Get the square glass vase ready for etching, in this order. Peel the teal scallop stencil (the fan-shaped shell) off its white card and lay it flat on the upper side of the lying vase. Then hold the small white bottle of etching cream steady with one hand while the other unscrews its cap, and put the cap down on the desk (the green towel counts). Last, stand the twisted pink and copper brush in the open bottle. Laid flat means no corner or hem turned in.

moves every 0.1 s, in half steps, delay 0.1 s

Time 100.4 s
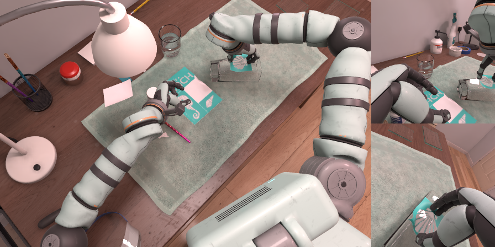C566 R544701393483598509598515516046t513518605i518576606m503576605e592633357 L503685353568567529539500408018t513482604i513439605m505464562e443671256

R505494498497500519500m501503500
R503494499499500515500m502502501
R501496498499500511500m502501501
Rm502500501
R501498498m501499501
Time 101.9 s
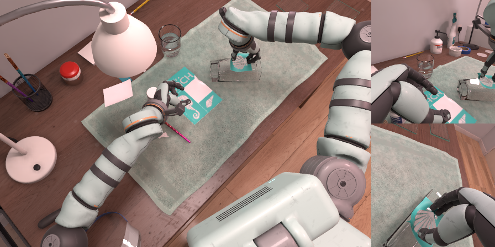C566 R545700393470595508595528515038t513526605i518576606m504577605e600634355 L503685353568567529539500408018t513482604i513439605m505464562e443671256

hold
Rm500504500
Rm498503501
Rm497502501
Rm497501501
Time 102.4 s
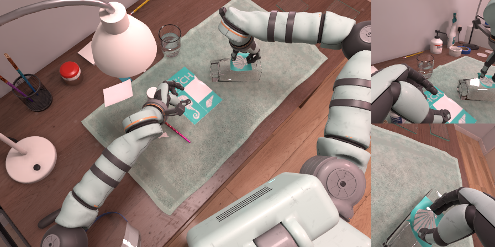C566 R545700393470595508595528515039t513526605i518576606m504577605e600634355 L503685353568567529539500408018t513482604i513439605m505464562e443671256

R500498500494498499500
R500496500489498499500
R503492504492510503500
R505488507500524504500
R505490507503530504500
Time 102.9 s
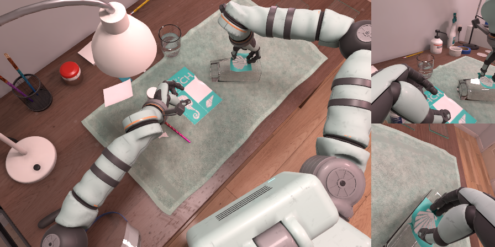C566 R545699394470595504595529509039t513526605i518576606m502577606e599634356 L503685353568567529539500408018t513482604i513439605m505464562e443671256

R505492507504532502500
R505494507504528502500
R504496504502522501500
R504496502501512498500
hold
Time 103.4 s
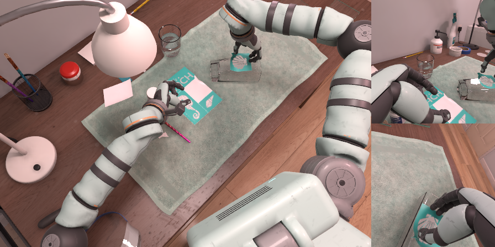C566 R546699397471595514594531485039t513526605i518576606m501578606e598634356 L503685353568567529539500408018t513482604i513439605m505464562e443671256

hold
R500496496t500506499i500496500m501495500
Ri500494500m502494500
Ri500494500m502494500
Ri500495500m501494499
Ri500496500m500495499
